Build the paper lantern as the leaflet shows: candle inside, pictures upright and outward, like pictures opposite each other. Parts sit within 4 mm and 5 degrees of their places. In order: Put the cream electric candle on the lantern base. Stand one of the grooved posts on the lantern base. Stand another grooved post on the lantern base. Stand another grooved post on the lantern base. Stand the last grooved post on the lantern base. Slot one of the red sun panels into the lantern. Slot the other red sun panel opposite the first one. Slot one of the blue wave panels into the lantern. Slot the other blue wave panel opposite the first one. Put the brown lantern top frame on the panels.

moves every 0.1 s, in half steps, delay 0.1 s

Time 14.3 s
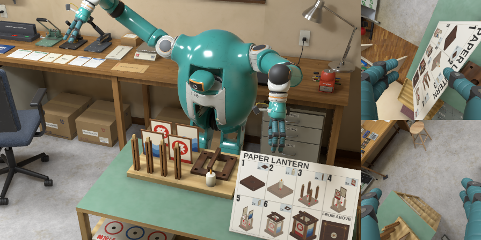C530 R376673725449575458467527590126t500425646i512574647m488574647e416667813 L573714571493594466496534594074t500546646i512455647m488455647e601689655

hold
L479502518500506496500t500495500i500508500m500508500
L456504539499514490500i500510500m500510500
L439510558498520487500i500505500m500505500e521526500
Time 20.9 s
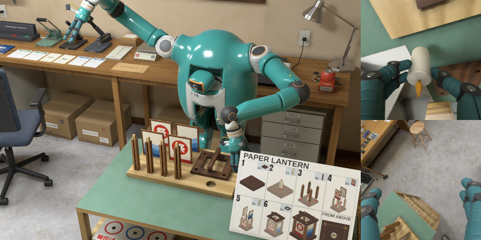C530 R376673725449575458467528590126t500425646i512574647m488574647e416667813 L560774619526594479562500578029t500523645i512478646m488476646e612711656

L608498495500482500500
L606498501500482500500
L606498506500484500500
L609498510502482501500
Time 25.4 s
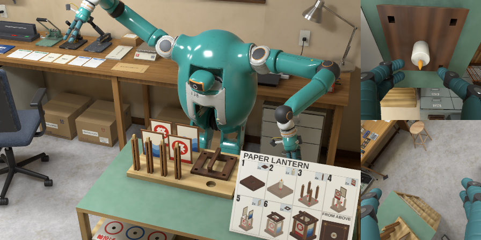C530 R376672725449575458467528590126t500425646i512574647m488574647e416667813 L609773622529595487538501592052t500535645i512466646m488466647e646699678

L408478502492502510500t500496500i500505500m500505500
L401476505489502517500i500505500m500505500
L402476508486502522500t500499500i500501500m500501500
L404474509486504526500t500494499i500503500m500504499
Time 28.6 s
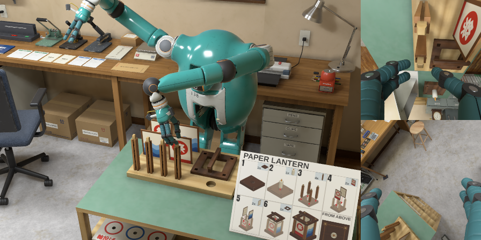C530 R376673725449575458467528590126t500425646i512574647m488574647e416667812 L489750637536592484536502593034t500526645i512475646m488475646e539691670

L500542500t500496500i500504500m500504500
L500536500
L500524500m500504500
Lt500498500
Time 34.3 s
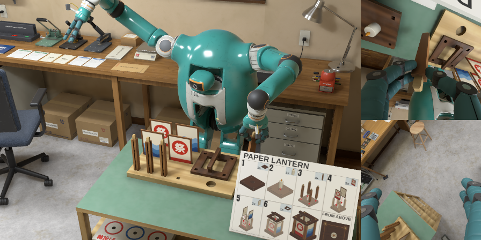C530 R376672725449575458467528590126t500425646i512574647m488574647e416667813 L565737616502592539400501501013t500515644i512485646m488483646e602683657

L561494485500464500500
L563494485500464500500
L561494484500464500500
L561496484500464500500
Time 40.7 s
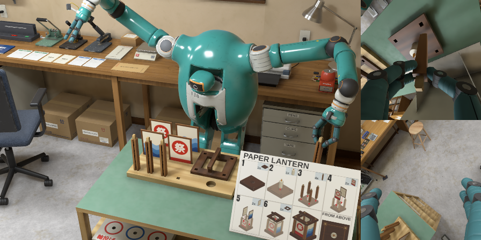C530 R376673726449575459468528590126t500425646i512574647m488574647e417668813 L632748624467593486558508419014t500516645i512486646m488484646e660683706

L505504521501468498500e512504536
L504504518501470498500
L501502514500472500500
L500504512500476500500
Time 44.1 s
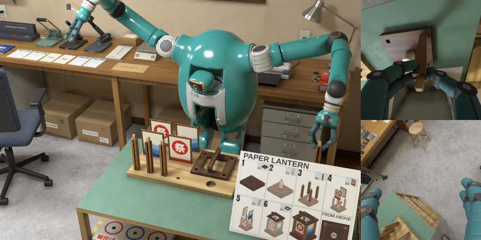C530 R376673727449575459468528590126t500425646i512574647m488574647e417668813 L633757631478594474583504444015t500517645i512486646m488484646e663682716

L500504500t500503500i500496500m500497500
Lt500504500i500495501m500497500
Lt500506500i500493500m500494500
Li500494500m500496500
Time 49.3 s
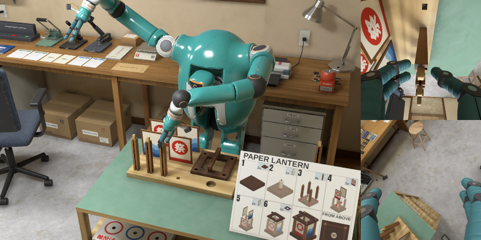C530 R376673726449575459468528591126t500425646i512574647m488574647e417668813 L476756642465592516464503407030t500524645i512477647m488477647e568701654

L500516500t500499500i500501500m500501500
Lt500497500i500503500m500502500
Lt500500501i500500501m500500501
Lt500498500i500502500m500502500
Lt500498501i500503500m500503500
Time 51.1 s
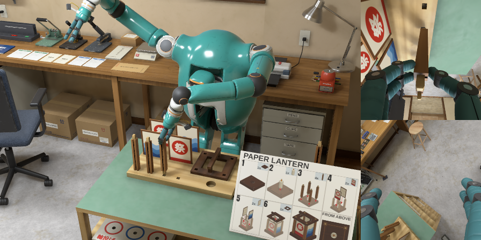C530 R376673726449575459468528590126t500425646i512574647m488574647e417668813 L476751641465592516464502407018t500518645i512483646m488483647e568699654

L500490500
hold
hold
hold
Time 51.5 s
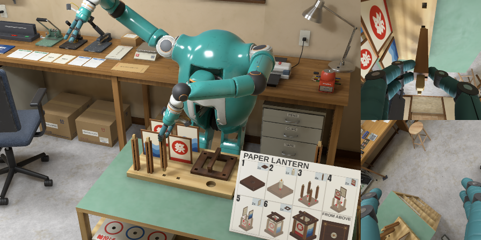C530 R376673726449575459468527591126t500425646i512574647m488574647e417668813 L476748641465592516464503407018t500518645i512483646m488483647e568698654

L522494489500490500500t500488496i500510497m500509497
L549490477500480500500t500479490i500517493m500517493
L572488469500474500500t500474487i500522491m500521491
L585490469502470501500t500474487
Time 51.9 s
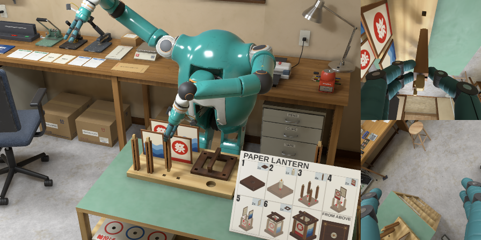C530 R376673726449575459468528590126t500425646i512574647m488574647e417668813 L483746638463592512474502404016t500517645i512484646m488484646e573696653

L596492471502468501500m500521491
L602494472500466500500
L607494476500464500500i500522490
L606494481500464500500
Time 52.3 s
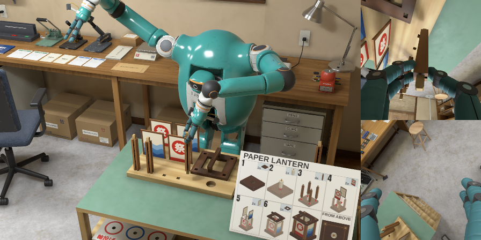C530 R376673726449575459467528590126t500425646i512574647m488574647e417668813 L504745631460592503499502400016t500517644i512484646m488484646e595694653

L606494485502464501500e598478529
L607496488502464501500
L607496492501466498500
L607498497501466498500
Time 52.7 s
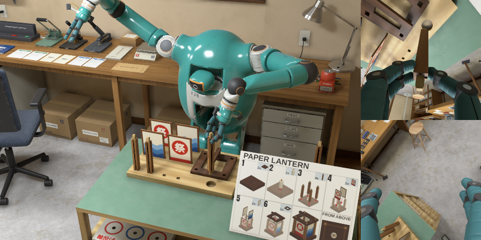C530 R376673726449575459467528590126t500425646i512574647m488574647e417668813 L528744628460591492526503403016t500517644i512484646m488484646e618690659

L607498500500464500500
L608498502500464500500
L608498507502464501500
L606500510502464501500
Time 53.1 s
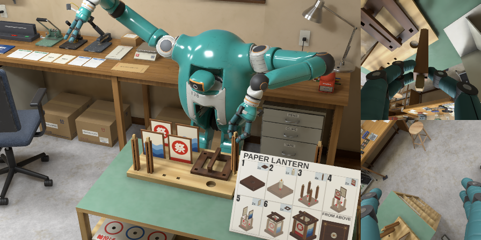C530 R376673726449575459467528590126t500425646i512574647m488574647e417668813 L551743628464591481551503414016t500517644i512484646m488484646e637687671

L604500514500464500500
L605502517501466498500
L605502521501466498500
L605504526500464500500
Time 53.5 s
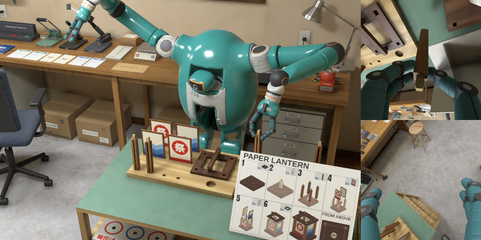C530 R376673726449575459468528590126t500425646i512574647m488574647e417668813 L575743631470591473572503431016t500517644i512484646m488484646e651683688

L599506532500466500500
L593508535502468501500e531488590
L579510534502470501500
L565512531500474500500
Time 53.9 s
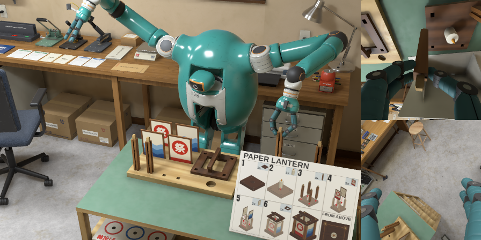C530 R376673726449575459468528590126t500425646i512574647m488574647e417668813 L596745638477591466587504451016t500517644i512484646m488484646e660679709

L543522521501484498500
L518528512501492498500
L505520503
hold
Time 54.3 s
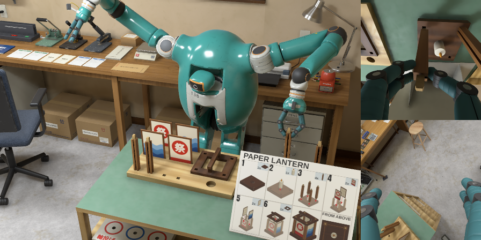C530 R376673726449575459468528590126t500425646i512574647m488574647e416668813 L604750643481591464592504461016t500517644i512484646m488484646e662677718

hold
hold
L498500499501500503500
L499502497502500505500
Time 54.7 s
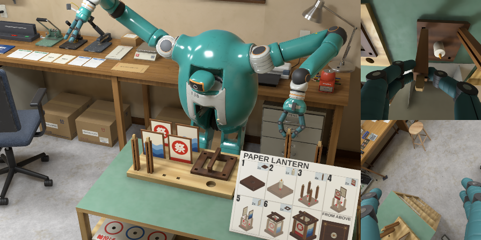C530 R376672726449575459468528590126t500425646i512574647m488574647e416668813 L604750642481591464592504461016t500517644i512484646m488484646e662677718

L501504498
L500506500
hold
hold
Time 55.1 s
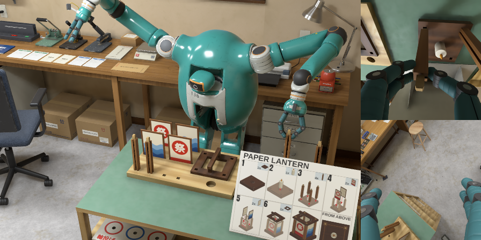C530 R376673726449575459468528591126t500425646i512574647m488574647e417668813 L604751642479591464592506461016t500517644i512484646m488484646e662677718

hold
L502502501
L502504501
L502508501
L500510500
L500512500
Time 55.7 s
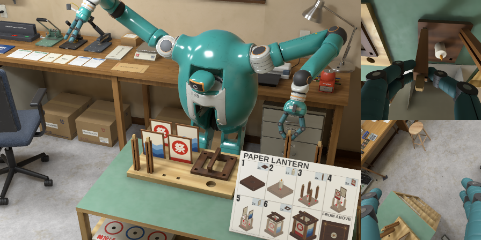C530 R376673726449575459468528590126t500425646i512574647m488574647e417668813 L604752642479591464592506461016t500517644i512484646m488484646e662677718

L500514500
hold
L499502502
hold
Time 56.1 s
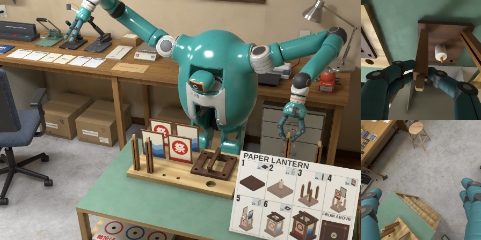C530 R376673726449575459468528591126t500425646i512574647m488574647e416668813 L604754642479591464592506461016t500517644i512484646m488484646e662677717

L500500500
L500502500
L500508500
L500514500
L500514500t500475488m500522490
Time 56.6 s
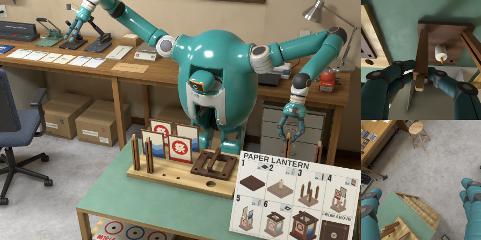C530 R376673726449575459468528590126t500425646i512574647m488574647e416668813 L604755642479591464592506461016t500517644i512484646m488484646e662677717

L500512500t500481492i500517493m500517493
Lt500493498i500506498m500506498
L500502500t500501500i500499500m500499500
Lt500502500i500498500m500498500
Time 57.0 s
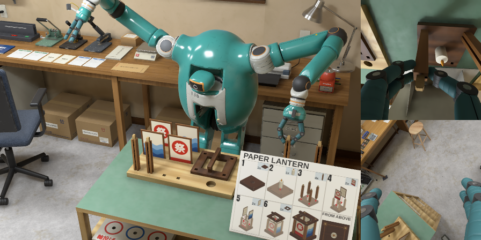C530 R376673726449575459468528591126t500425646i512574647m488574647e416668813 L604758642479591464592506461016t500517645i512484646m488484646e661677716

Lt500503500i500497500m500497500
Lt500503500i500496500m500496500
Lt500505500i500494500m500495500
hold
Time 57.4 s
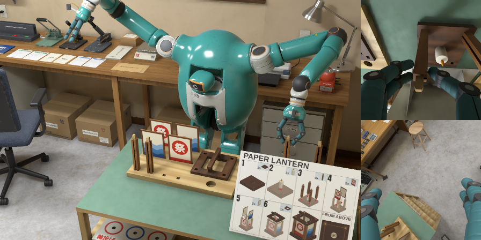C530 R376673726449575459468528591126t500425646i512574647m488574647e416668813 L604758642479591464592506461025t500521645i512480647m488480646e661677716

Li500497500m500497500
hold
L500496500
L500478500
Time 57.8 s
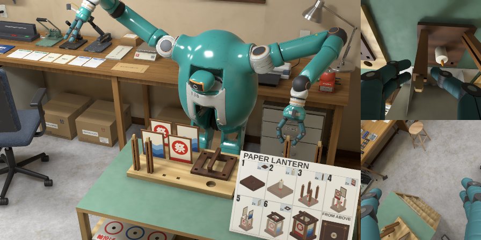C530 R376673726449575459468528591126t500425646i512574647m488574647e416668813 L604758642479591465592506461032t500525645i512476647m488476647e661677716

L500458500t500501500i500499500m500499500
L498442499500502500500
L492434498501504498500e504506509
L469446494502512496500
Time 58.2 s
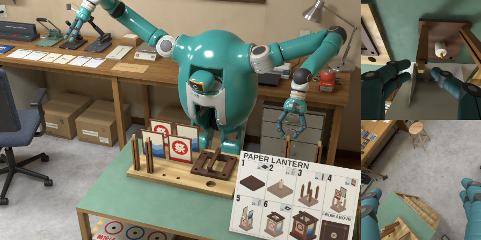C530 R376673726449575459468528590126t500425646i512574647m488574647e416668813 L604748642479591465592506460033t500525645i512475647m488476647e662677719

L444466490504520493500
L426480485504524489500
L414484482503526486500
L404486484502528483500
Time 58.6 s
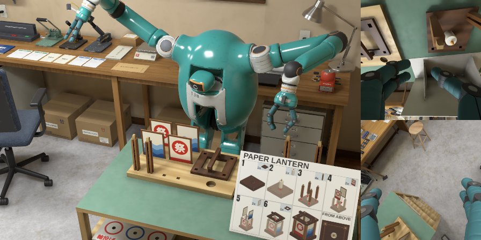C530 R376673726449575459468527591126t500425646i512574647m488574647e416668813 L591740640480593470585501447033t500526645i512475647m488475647e660679708

L399488484499530481500
L397490484496530482500
L396492486495530484500e421510399
L394494490492530486500
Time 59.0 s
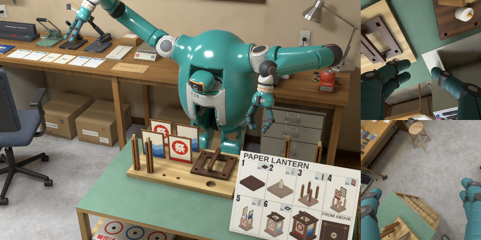C530 R376673726448575459468527591126t500425646i512574647m488574647e416668813 L569738637487595473570490429033t500526645i512475647m488475647e648683683

L395496492491528488500
L398498494492528493500
L397498496494530499500
L398500499496532500500
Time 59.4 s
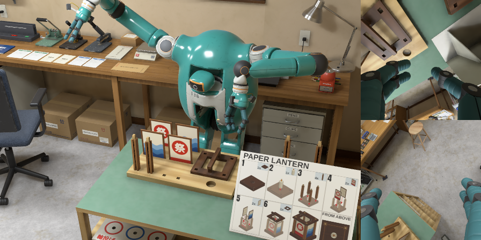C530 R376673726448575459468527591126t500425646i512574647m488574647e416668813 L546737635488595471552481417033t500526645i512475647m488475647e629684666

L398502503496532498500
L397502505496530498500e414502469
L398502508498530499500e415500476
L397502509497532501500
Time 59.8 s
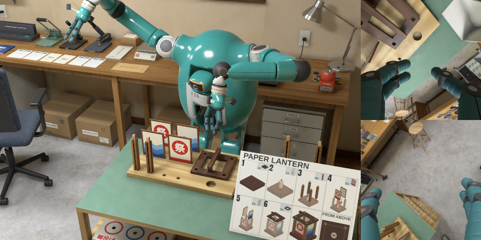C530 R376673726448575459468527591126t500425646i512574647m488574647e416668813 L523737635482594472531478407033t500526645i512475647m488475647e610686657

L398506510499532502500
L405504512507530504500
L408504513513530505500
L412506515517530507500
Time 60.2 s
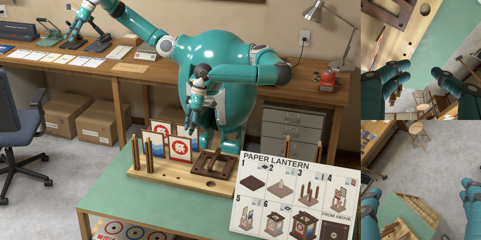C530 R376673726448575459468527591126t500425646i512574647m488574647e417668813 L501738638476595480508482402033t500526645i512475647m488475647e592688653

L416506516517530507500
L416506516518530508500
L415508517518530508500
L417508518514528508500
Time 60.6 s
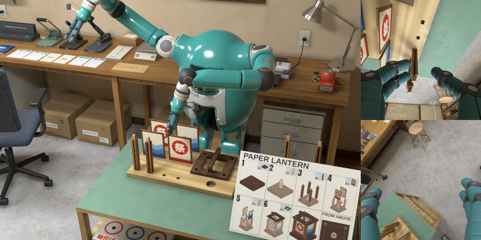C530 R376673726448575459468527591126t500425646i512574647m488574647e417668813 L482739642468595500486495401033t500526645i512475647m488475647e575693653

L420508520511526508500
L426508519510522508500
L434512516506520506500
L458518511500514504500
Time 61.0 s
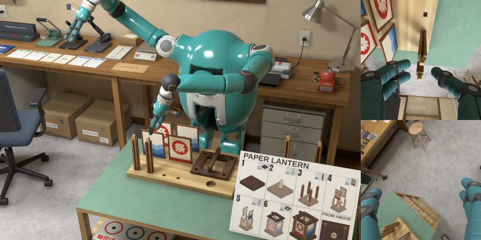C530 R376673726448575459468527591126t500425646i512574647m488574647e417668813 L465742646465593515468503405033t500526645i512475647m488475647e558698657

L479524505
L496518500499500502500
hold
hold
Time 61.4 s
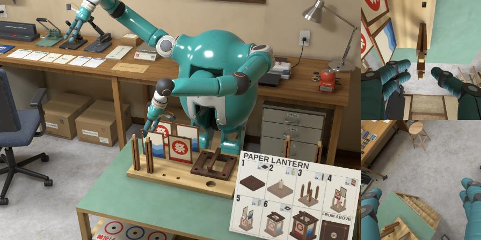C530 R376673726449575459468527591126t500425646i512574647m488574647e417668813 L461745647465592516464502407033t500526645i512475647m488475647e552700660

hold
L500522500
L500542500
L502550501
L500546500t500497500i500504500m500504500
